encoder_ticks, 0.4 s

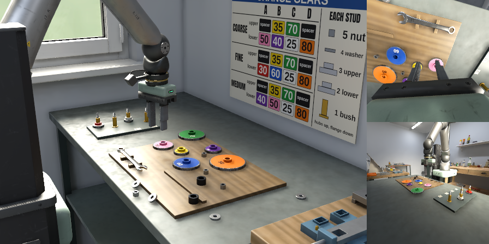R joints 67 27 -3 110 2 43 2, 214 -448 102, 0 0 -100, 95 30 0, 38. Torso joints 513. Base. Camera -875 54 506, 84 -45 -32, -48 -88 -1
2805,2361,2015,3295,2071,2540,2067,38,513,0,0,2048

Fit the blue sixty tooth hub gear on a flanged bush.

2936,2380,2021,3302,2065,2514,1946,38,512,0,0,2048
